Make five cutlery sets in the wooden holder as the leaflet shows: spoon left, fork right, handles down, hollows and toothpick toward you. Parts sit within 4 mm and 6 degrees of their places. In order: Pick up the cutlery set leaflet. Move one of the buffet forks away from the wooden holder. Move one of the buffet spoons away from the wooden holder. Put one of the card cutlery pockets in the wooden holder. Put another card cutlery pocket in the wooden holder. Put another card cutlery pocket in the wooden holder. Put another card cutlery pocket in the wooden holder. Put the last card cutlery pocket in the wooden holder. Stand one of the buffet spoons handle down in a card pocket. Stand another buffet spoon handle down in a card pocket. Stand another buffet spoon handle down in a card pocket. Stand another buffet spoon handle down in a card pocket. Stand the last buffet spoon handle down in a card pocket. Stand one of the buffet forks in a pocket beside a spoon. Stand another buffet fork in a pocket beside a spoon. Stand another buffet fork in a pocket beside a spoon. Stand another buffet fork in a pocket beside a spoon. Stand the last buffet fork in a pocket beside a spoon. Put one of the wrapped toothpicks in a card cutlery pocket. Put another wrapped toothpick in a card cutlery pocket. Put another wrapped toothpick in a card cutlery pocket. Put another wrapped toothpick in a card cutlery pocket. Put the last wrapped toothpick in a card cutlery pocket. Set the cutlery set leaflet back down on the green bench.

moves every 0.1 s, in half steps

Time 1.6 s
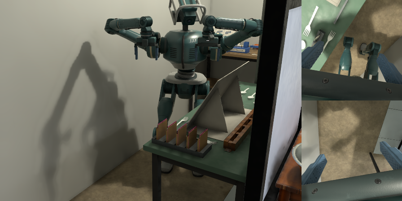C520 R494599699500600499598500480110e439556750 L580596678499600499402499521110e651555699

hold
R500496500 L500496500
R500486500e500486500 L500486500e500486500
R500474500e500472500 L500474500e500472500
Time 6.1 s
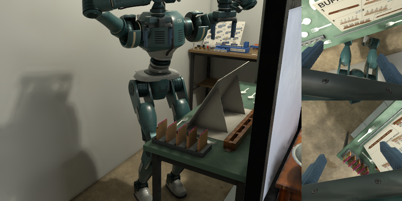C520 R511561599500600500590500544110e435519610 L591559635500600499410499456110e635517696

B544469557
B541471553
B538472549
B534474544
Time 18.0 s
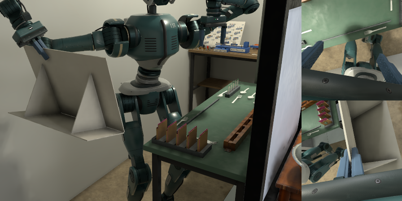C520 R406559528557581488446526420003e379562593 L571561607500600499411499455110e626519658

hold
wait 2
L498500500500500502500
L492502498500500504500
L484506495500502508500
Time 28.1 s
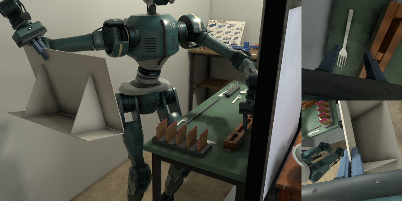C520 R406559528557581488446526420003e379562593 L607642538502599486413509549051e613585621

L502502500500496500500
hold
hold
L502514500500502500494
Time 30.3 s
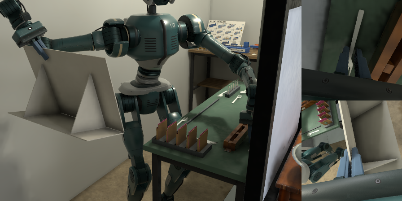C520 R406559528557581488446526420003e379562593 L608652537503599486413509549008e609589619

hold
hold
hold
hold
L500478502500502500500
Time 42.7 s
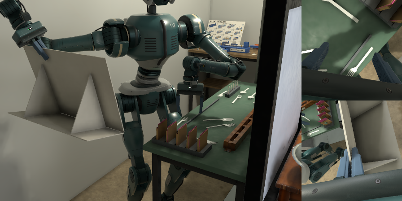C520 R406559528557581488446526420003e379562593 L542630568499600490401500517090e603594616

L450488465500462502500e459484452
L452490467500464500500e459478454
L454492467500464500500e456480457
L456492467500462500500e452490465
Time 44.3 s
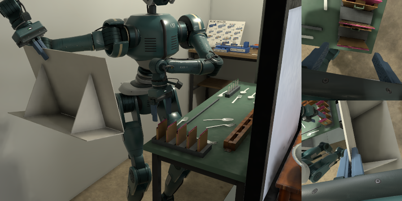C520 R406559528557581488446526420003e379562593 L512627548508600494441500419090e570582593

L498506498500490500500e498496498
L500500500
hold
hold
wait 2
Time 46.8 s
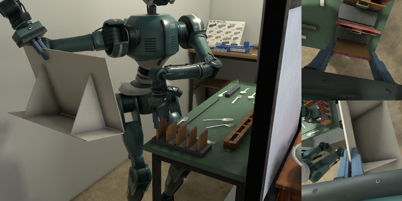C520 R406559528557581488446526420003e379562593 L512634547507600494445499416072e569585594

L511426515e523466491
L524418529e546448493
L552428543e576442502
L575448552e597438516
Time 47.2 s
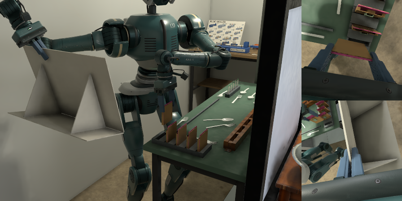C520 R406559528557581488446526420003e379562593 L520618554507600494445499416072e579576593

L589464559e604446530
L595476560e600470544
L599486558e593490555
L601492558e592496567
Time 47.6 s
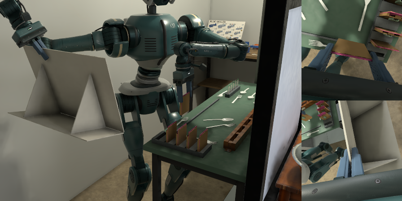C520 R406559528557581488446526420003e379562593 L541613566507600494445499416072e600568601

L601496558
L601500556
L601504554
L601506554
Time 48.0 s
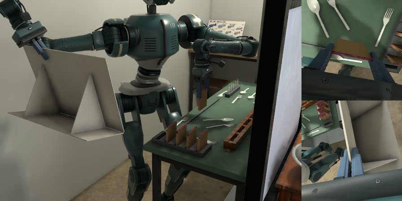C520 R406559528557581488446526420003e379562594 L562613578507600494445499416072e619568620

L601508556
L601508554
L601510552
L599512552
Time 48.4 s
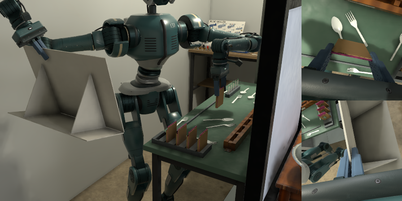C520 R406559528557581488446526420003e379562594 L584615590507600494445499416072e630567644

L601514552
L601514552
L601516550
L601518548
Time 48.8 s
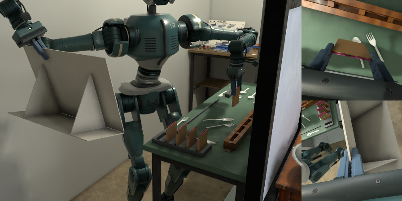C520 R406559528557581488446526420003e379562594 L606618601507600494445499416072e633563669

L601518548
L601520548
L600522546
L594524539
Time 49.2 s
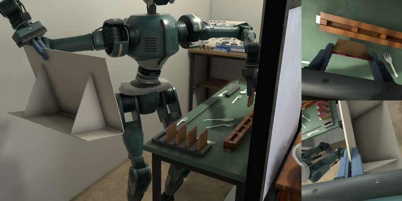C520 R406559528557581488446526420003e379562594 L628623610507600494445499416072e631559686

L576524528
L555520517
L528512508
hold
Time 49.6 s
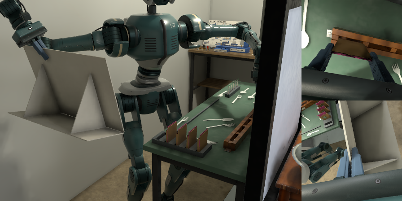C520 R406559528557581488446526420003e379562594 L638626613507600494445499416072e630557690

hold
hold
L500506500500500498500
L502512498502500496500
L502514498504500496500
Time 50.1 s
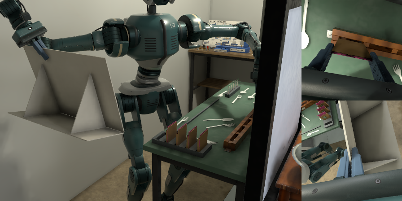C520 R406559528557581488446526420003e379562594 L638628613509599495445501416072e630558689

L500514500
L500514500
L500514500
L500512500498500500500
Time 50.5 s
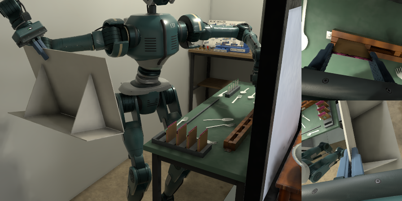C520 R406559528557581488446526420003e379562594 L638631613510599496445502416072e630559688

L500512500496500502500
L502516502496500502500
L502520502
L502520502
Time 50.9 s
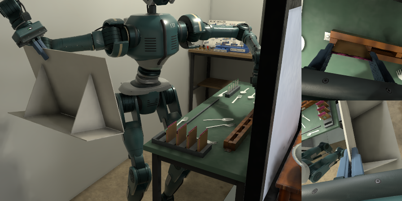C520 R406559528557581488446526420003e379562594 L638634613509599494445500416072e630559688

L500520500
L500512500
L500504500
hold
hold
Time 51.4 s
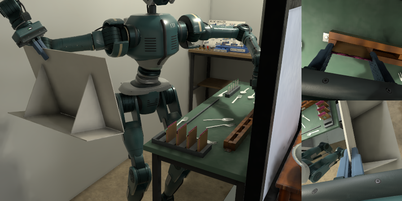C520 R406559528557581488446526420003e379562594 L638637613509599494445500416072e630560688

hold
hold
L502502502
hold
L502502502500500500500
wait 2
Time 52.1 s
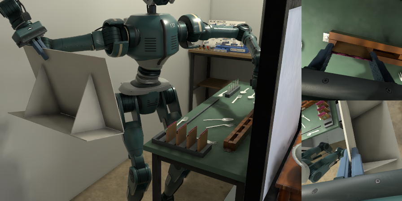C520 R406559528557581488446526420003e379562594 L638637613509599494445500416072e630560688

L500502500500500500510
L500502500500500500507
hold
hold
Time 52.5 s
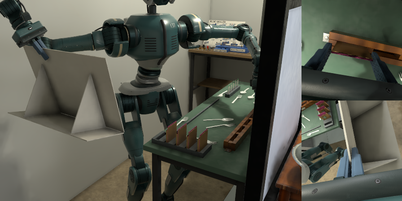C520 R406559528557581488446526420003e379562594 L638637614509599494445500416079e630560688

L500496500
L500478500
L498460500
L488452491
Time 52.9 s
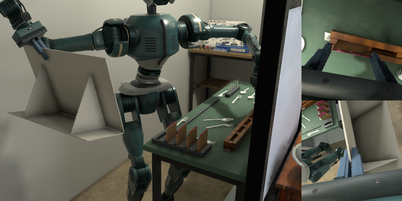C520 R406559528557581488446526420003e379562594 L638632614509599494445500416079e630559689

L473452482
L446464465
L423476449
L411486443e516520433
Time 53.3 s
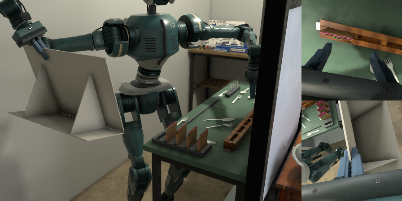C520 R406559528557581488446526420003e379562594 L627624607509599494445500416079e631560684

L409490443500500502511e514518427
L409492443e509522414
L409494443e503524406
L407496443500500500500
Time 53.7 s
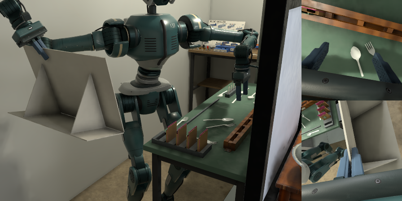C520 R406559528557581488446526420003e379562593 L607622594508599494445499416090e633565666

L407498443
L407498443
L409498441
L409500443
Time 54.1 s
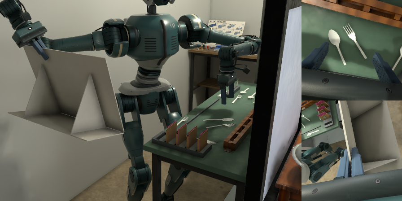C520 R406559528557581488446526420003e379562593 L587622582509599494445500416090e629571643

L407500443e458512397
L409500443e452508403
L409502441500500502500e443510407
L409504443e439510414
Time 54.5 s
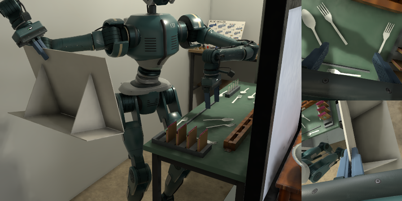C520 R406559528557581488446526420003e379562594 L567622569508600495445500416090e619573621

L409504443
L407504443
L407506443
L409508443
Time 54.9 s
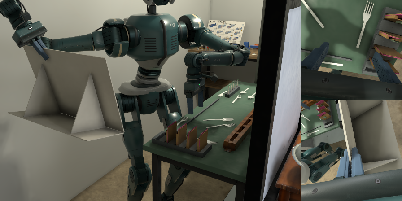C520 R406559528557581488446526420003e379562593 L547623556508600495445500416090e602575604

L411508443
L411512445e411496451
L417514447e416494461
L436516458
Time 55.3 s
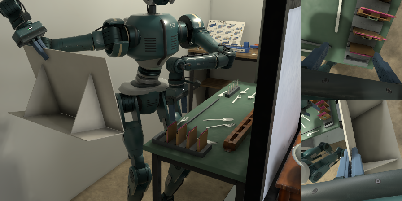C520 R406559528557581488446526420003e379562594 L528626544508600495446500416090e582575594

L458518472
L481514487
hold
hold
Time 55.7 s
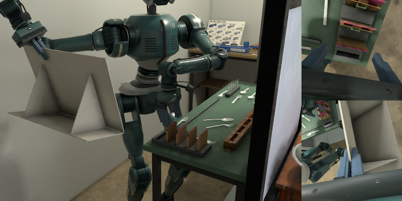C520 R406559528557581488446526420003e379562593 L522629541508600495445500416090e575576592

hold
hold
hold
L500514498500502500491
L500526498
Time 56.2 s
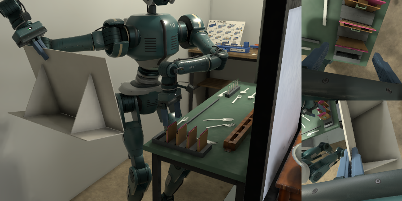C520 R406559528557581488446526420003e379562593 L522630541508600495445500416090e575576592

L500530500500500502500
L500528502
L500528500
L500524500
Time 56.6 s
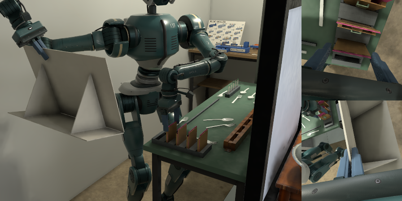C520 R406559528557581488446526420003e379562593 L522636540507600495445499416081e575579593

L500514500
hold
hold
L500498500500500500487
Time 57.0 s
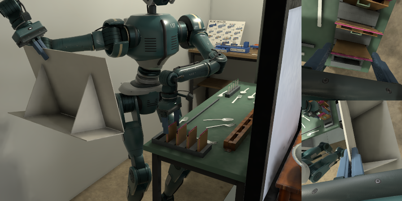C520 R406559528557581488446526420003e379562593 L522638540507600495445499417081e574580593

hold
L500500500
hold
hold
L500500500500500500495
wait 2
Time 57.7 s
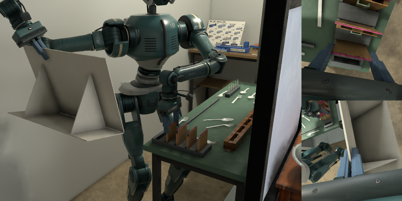C520 R406559528557581488446526420003e379562593 L522638540507600495445499417072e574580593

L500478500
L502452502
L510428507e518464493
L521420513e532460498
